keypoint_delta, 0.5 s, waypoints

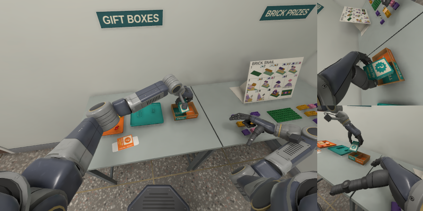R 413 527 300, -58 81 7, -33 -31 89, 96, tips 86 -23 92, 18 104 124, 4 107 125, -9 38 59, -21 38 54. L 144 510 478, -11 96 27, -93 0 -37, 53, tips 15 -11 124, 24 -79 126, 7 -79 125, -10 -43 56, -22 -41 51. Base. Head 0 49. Camera 649, 0 75 66, 100 0 0

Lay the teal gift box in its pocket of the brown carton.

R500500500t500500500i500500500m500500500r500500500l500500500 L484525498522490551502490512t501487499i500504500m499508499r500500501l500500500 B500500500 E501500
